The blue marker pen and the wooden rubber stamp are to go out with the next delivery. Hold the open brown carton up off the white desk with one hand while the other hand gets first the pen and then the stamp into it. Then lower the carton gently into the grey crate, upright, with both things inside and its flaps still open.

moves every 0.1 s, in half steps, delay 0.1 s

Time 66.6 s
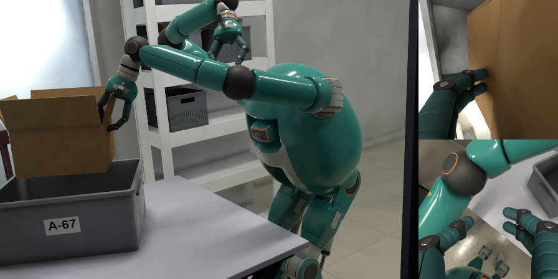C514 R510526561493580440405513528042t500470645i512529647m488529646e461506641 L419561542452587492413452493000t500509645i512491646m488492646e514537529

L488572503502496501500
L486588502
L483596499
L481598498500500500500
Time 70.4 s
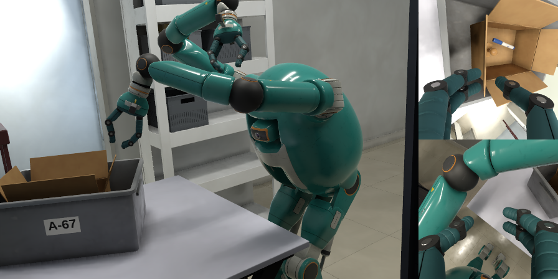C514 R510526561493580440405513528042t500470645i512529647m488529646e461506641 L425567544452587492413451491019t500519645i512482646m488483646e518541521

L497480500
L498494499502500501500
hold
hold
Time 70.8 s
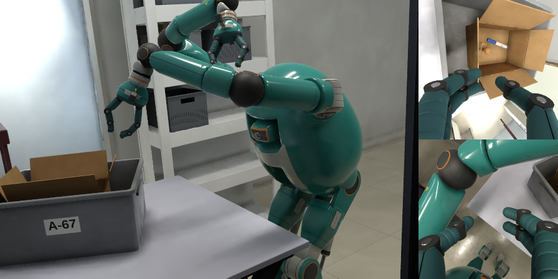C514 R510526561493580440405513528042t500470645i512529647m488529646e461506641 L425563543450586492414449491019t500519645i512482646m488483646e518540521

hold
hold
hold
hold
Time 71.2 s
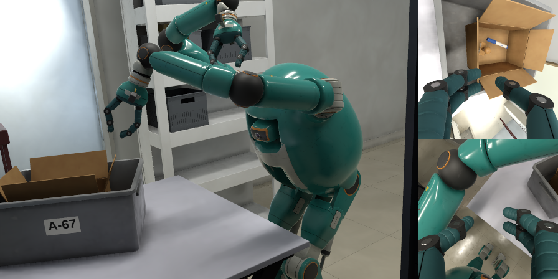C514 R510526561493580440405513528042t500470645i512529647m488529646e461506641 L425563543450586492414449491019t500519645i512482646m488483646e518540521

hold
hold
hold
hold
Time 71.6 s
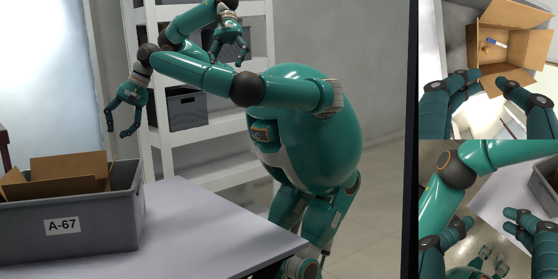C514 R510526561493580440405513528042t500470645i512529647m488529646e461506641 L425563543450586492414449491019t500519645i512482646m488483646e518540521

done
